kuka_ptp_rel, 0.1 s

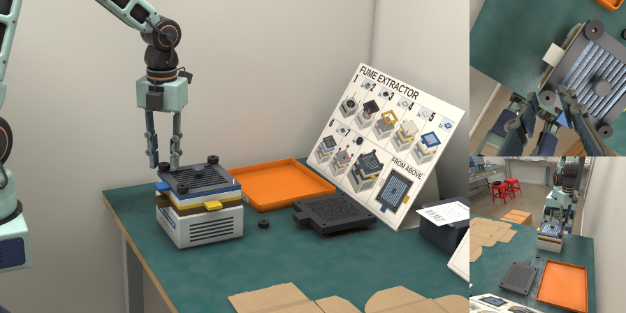R joints -35 16 -22 116 8 49 140, 426 112 157, 0 0 -100, 75 -66 0, 35. Torso joints 327. Base. Camera -48 -1366 806, 37 85 -38, 92 -39 1

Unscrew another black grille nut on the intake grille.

PTP_REL {A1 -1.30, A2 0.19, A3 -1.59, A4 0.03, A5 0.69, A6 0.06, A7 -0.31}
GRIP(18.6)
